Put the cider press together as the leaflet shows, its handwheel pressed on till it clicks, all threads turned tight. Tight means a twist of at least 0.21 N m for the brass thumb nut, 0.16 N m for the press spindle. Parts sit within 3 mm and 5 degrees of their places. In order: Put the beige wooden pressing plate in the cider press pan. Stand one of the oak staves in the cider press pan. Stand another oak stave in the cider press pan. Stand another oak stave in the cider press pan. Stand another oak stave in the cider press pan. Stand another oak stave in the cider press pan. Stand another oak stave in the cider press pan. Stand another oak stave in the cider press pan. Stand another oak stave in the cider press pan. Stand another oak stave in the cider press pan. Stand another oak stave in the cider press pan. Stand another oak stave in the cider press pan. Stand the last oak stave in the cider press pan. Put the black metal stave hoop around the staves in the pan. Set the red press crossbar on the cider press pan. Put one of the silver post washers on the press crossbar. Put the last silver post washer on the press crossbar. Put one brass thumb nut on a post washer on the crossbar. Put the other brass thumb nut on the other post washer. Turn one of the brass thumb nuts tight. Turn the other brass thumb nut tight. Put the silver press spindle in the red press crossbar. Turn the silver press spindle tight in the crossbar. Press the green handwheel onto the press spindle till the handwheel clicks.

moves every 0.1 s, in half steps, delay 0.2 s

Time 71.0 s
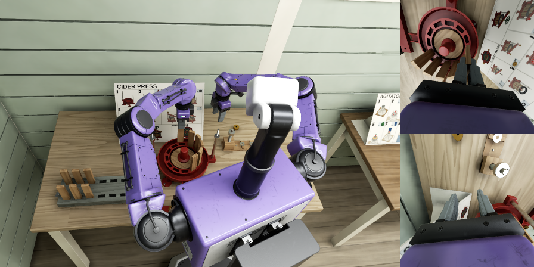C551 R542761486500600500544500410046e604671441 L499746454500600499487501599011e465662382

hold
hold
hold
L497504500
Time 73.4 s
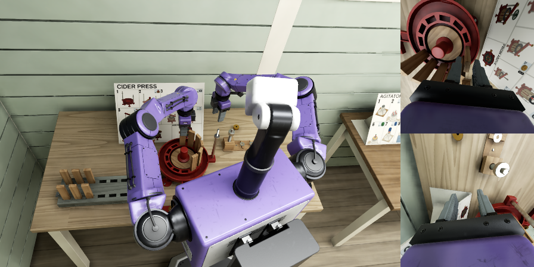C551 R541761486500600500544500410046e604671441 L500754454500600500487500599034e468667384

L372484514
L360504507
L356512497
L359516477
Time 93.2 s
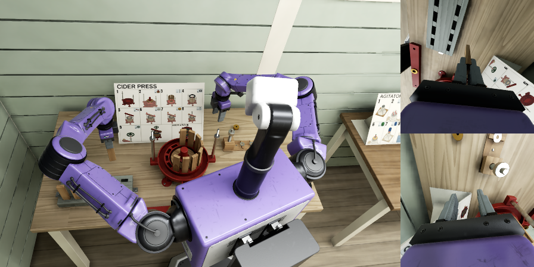C551 R541761486500600500544500410046e604671441 L429750427500600499467501594011e426659349

L627486571500482500500
L632486567500482500500e575496570
L633486560500480500500e575500564
L636486554501480499500
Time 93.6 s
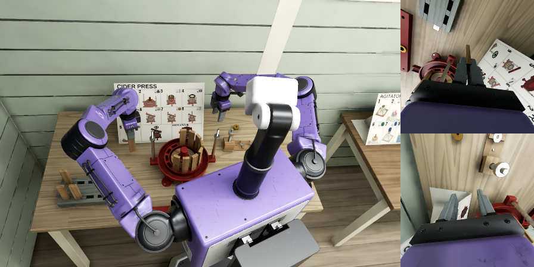C551 R541761486500600500544500410046e604671441 L448747439500600499458501591011e437657362

L638486544501480499500
L642488533501482499500
L641496523500482500500
L632508517500482500500
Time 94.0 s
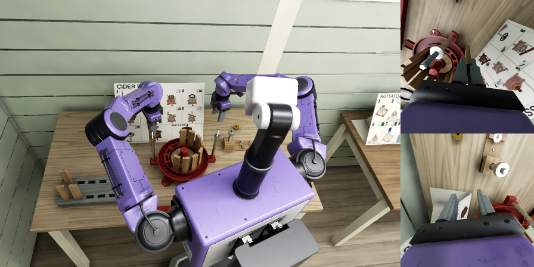C551 R541761486500600500544500410046e604671441 L470745447500600499448501585011e449657372

L599524513500486500500
L561536507
L527532503
Le501512504
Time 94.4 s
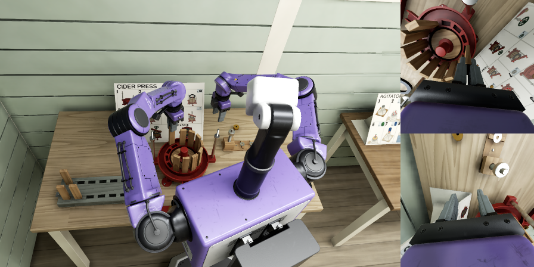C551 R542761486500600500544500410046e604671441 L490747450500600499440501580011e462657379

hold
hold
hold
hold
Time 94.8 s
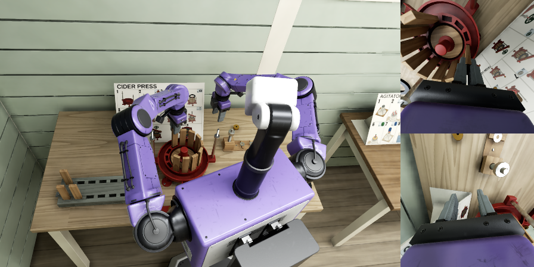C551 R541761486500600500544500410046e604671441 L492750450500600500440501580011e464659380

L499504501
L499510501500498500500
L499522501
L500532500
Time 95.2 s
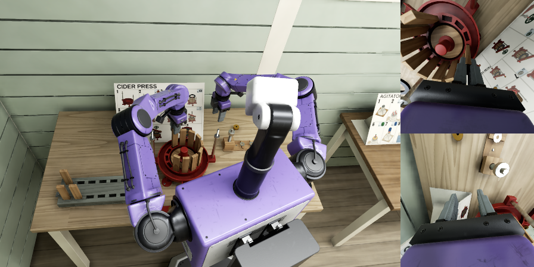C551 R541761486500600500544500410046e604671441 L492751451500600499440501580011e464659380

L500538500
L500538500
L500526500
hold
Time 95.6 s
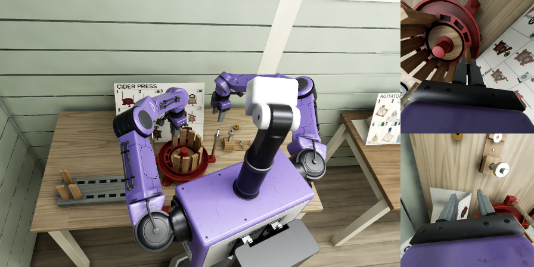C551 R541761486500600500544500410046e604671441 L492755451500600499439501579011e464662381

hold
hold
hold
L500504500500500500517
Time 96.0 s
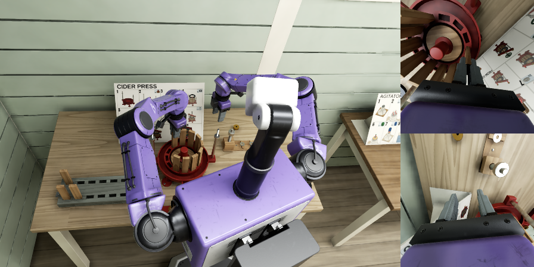C551 R541760486500600500544500410046e604671441 L492758451500600500439500579011e465663382

hold
hold
hold
L500494500
